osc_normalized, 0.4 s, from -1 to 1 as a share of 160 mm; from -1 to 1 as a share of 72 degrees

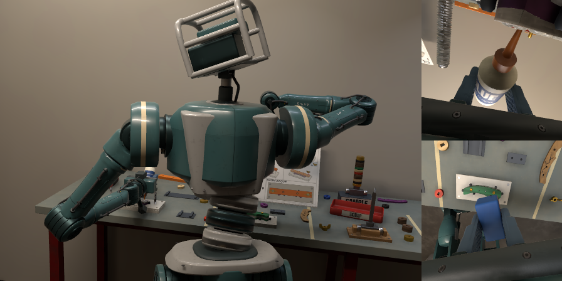R 292 -210 1026, 1 0 -100, 1 -100 0, 30. L 497 176 903, 94 -35 0, 35 94 -1, 39. Base. Camera -1063 243 1388, 96 -18 -21, -18 -98 5

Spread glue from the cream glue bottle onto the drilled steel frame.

[0.000, 0.000, 0.000, 0.000, 0.000, 0.000, 0.62, -0.025, -0.030, 0.002, 0.000, 0.000, 0.000, 0.39, 0.000, 0.000, 0.000]
